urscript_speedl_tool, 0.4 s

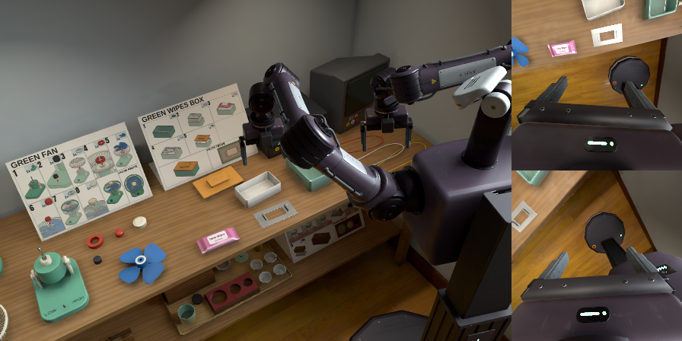R 331 871 1046, 12 99 -2, 99 -12 -8, 110. L -23 898 1045, 0 100 0, 98 0 20, 110. Base. Camera 1254, -4 67 74, 100 5 0

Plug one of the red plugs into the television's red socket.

speedl(in_tool([0.001, -0.007, 0.001, -0.01, 0.00, 0.00]), a=5) # right
rq_move(0) # right
speedl(in_tool([0.003, -0.006, 0.004, -0.01, 0.00, 0.00]), a=5) # left
rq_move(0) # left
set_base([0.063, 0.114, 0.386])
